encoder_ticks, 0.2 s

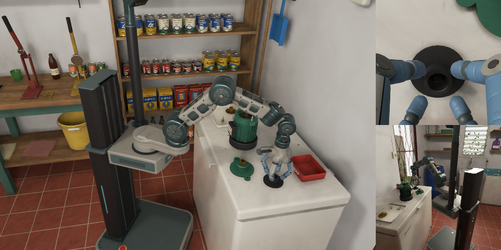R joints 8 -13 37 85 0 59 -68, 670 20 50, -1 0 -100, 28 96 0, 51, tips 0 -35 157, 34 0 157, 0 35 157, -34 0 157. Torso joints 581. Base. Camera 589 -1018 927, -25 80 -54, 95 31 1
2140,1895,2466,3013,2045,2716,1273,51,0,-35,157,34,0,157,0,35,157,-34,0,157,581,0,0,2048

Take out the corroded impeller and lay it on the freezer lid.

2136,1887,2418,3037,2048,2727,1282,52,0,-35,157,35,0,157,0,35,157,-35,0,157,581,0,0,2048
